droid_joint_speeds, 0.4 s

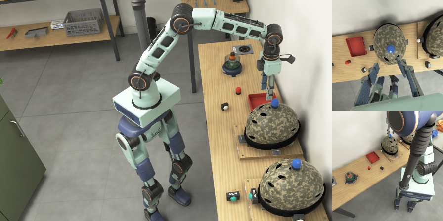R joints -32 32 6 77 -3 71 -14, 485 325 322, -1 0 -100, 79 -62 -1, 62. Torso joints 439. Base. Camera 1051 -683 1290, -58 45 -68, 69 71 -12

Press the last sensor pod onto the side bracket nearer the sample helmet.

[-0.06, -0.21, 0.30, 0.69, -0.16, -0.46, -0.78, 0.55, 0.000, 0.000, 0.000, 0.000]
